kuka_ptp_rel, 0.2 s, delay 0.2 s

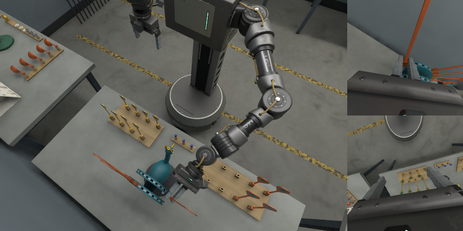R joints 138 13 -100 118 -67 42 -161, 381 -71 414, 0 0 -100, 0 100 0, 110. L joints 80 45 -96 70 -5 -17 -56, 831 374 236, 93 -14 -33, 4 -88 48, 13. Torso joints 694. Base. Camera 841 430 1031, -33 -28 -90, -59 81 -4

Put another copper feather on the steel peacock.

L: PTP_REL {A1 0.32, A2 -1.75, A3 0.62, A4 -2.10, A5 -0.75, A6 0.74, A7 0.72}
L: GRIP(8.5)
